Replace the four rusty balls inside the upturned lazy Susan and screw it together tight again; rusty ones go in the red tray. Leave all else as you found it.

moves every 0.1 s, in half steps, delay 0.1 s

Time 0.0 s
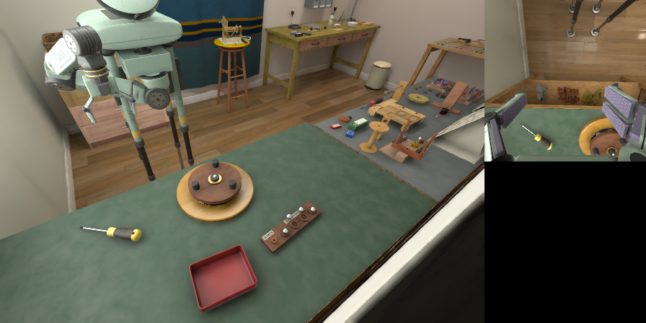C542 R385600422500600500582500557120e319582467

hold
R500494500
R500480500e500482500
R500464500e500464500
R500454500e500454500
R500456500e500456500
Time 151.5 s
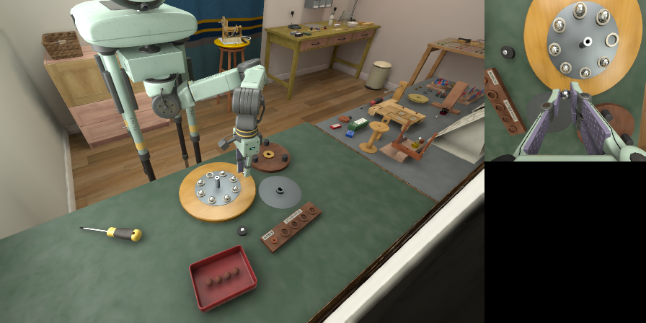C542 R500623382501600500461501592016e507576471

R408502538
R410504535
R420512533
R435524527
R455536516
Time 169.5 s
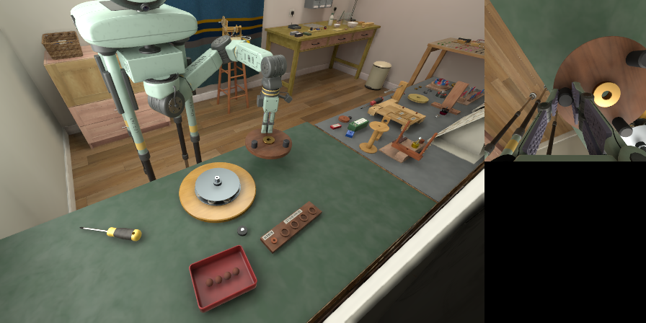C542 R524621443500600501507501400022e477568520

R429492434e529516481
R423496428e533514476
R422496426e529496466
R425496429e535502460
R422496426e545510451
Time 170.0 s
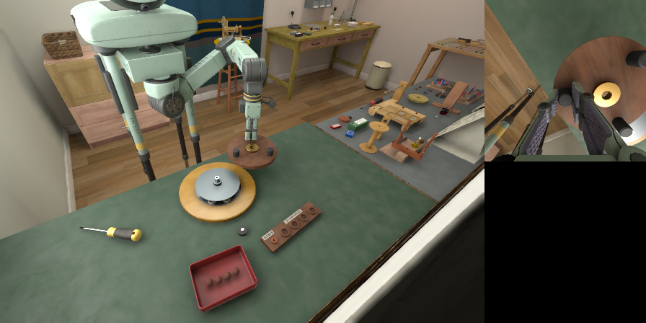C542 R506619426500600502507502400022e484567512

R422498426e540498445
R428498430e540500440
R433500437e543512437
R442504444e535506442
R450510453
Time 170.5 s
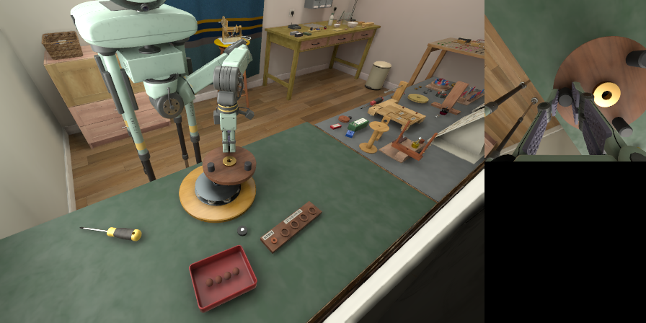C542 R486619407500600502507501400022e495567496

R465512467
R478510479e513512479
R488506487e516526487
R496502495e515530494
Re509522501
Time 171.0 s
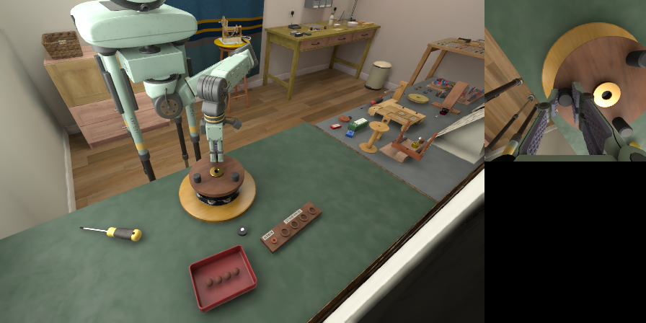C542 R477623399500600501507501400022e501568485

R500498500496500500500
hold
hold
R500498500496500500500
R500502500
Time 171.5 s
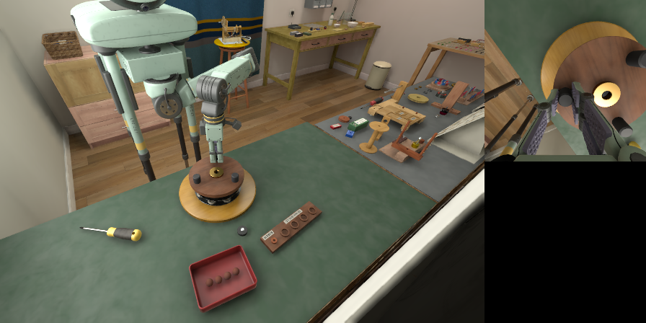C542 R477623399500600500507500400022e502571485

R501506502
R500508500
R500510500
R500514500
R500518500
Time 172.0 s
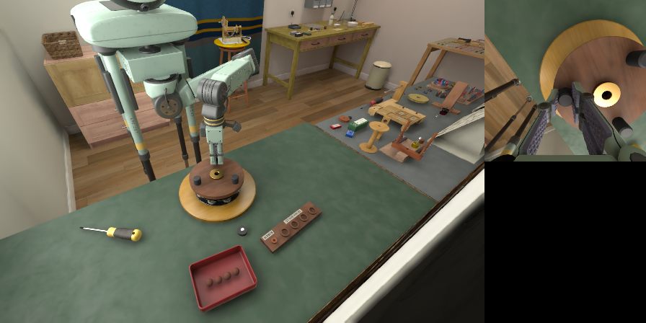C542 R477626399500600500507500400022e502572486

R500522500
R500518500
R500512500
R500506500
hold
